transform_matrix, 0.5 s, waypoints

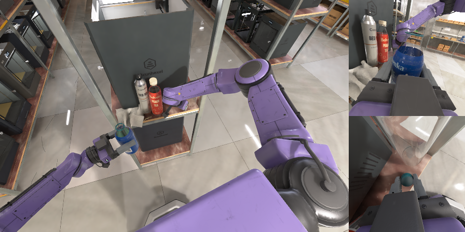R 597 -297 25, 27 -42 -87, -83 -56 0, 33. L 463 20 146, 19 -98 0, -98 -19 0, 69. Camera 117 -30 698, 53 -24 -81, -41 -91 0
right matrix: 0.483 -0.832 0.275 0.597 -0.720 -0.555 -0.416 -0.297 0.499 0.003 -0.867 0.025; gripper: 0.033
left matrix: 0.002 -0.983 0.185 0.463 -0.002 -0.185 -0.983 0.020 1.000 0.001 -0.003 0.146; gripper: 0.069

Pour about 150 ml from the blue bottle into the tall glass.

right matrix: 0.482 -0.832 0.274 0.600 -0.721 -0.554 -0.416 -0.303 0.498 0.004 -0.867 0.018; gripper: 0.044
left matrix: 0.002 -0.983 0.185 0.463 -0.001 -0.185 -0.983 0.020 1.000 0.002 -0.001 0.147; gripper: 0.062
